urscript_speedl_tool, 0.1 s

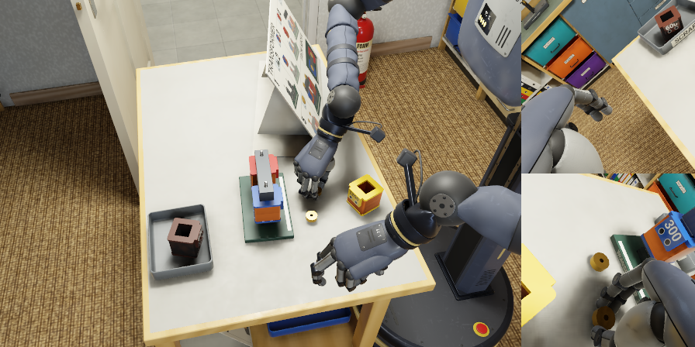R 110 872 718, 0 100 0, -64 0 -77, 19, tips 15 29 124, 24 62 125, 6 64 125, -10 40 64, -21 39 58. L 127 686 390, 0 100 0, 99 0 10, 81, tips 15 1 124, 24 -94 125, 6 -95 126, -10 -40 66, -21 -39 60. Base. Camera 888, -2 75 66, 100 3 0

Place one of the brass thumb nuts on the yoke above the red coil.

speedl(in_tool([0.004, 0.000, -0.009, 0.00, 0.00, 0.00]), a=5) # right
rq_move(245) # right
set_thumb([0.000, 0.000, 0.000]) # right
set_index([0.001, -0.017, -0.004]) # right
set_middle([0.001, -0.013, -0.006]) # right
set_ring([0.000, 0.000, -0.018]) # right
set_little([0.004, 0.000, -0.015]) # right
speedl(in_tool([0.000, 0.000, 0.000, 0.00, 0.00, 0.00]), a=5) # left
rq_move(41) # left
set_thumb([0.000, 0.000, 0.000]) # left
set_index([0.000, 0.000, 0.000]) # left
set_middle([0.000, 0.000, 0.000]) # left
set_ring([0.000, 0.000, 0.000]) # left
set_little([0.000, 0.000, 0.000]) # left
set_base([0.000, 0.000, 0.00])
